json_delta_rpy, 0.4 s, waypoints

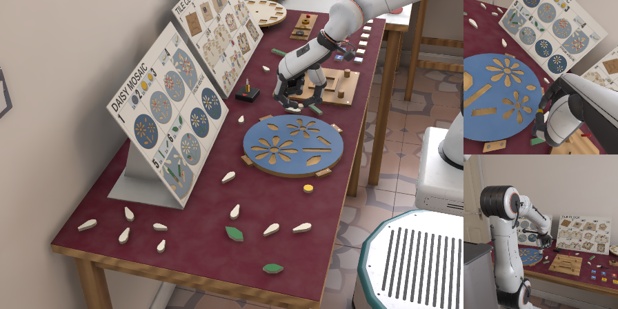R 525 69 41, -6 -3 -100, 96 29 -6, 2, tips 25 49 154, 27 80 156, 9 62 98, -14 58 87, -31 57 78. Base. Camera 241 1462 969, 26 -75 -61, -95 -31 -3

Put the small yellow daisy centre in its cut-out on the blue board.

{"arm": {"position": {"x": -19.7, "y": 51.2, "z": -12.1}, "rotation": {"roll": 1.6, "pitch": -2.5, "yaw": 10.4}, "grip": 0.00, "thumb": {"thumb_x": 0.4, "thumb_y": 2.7, "thumb_z": -1.0}, "index": {"index_x": 0.3, "index_y": -2.1, "index_z": -1.1}, "middle": {"middle_x": 0.0, "middle_y": 0.1, "middle_z": 0.0}, "ring": {"ring_x": -0.1, "ring_y": 0.2, "ring_z": 0.0}, "little": {"little_x": 0.4, "little_y": 0.0, "little_z": -0.2}}}
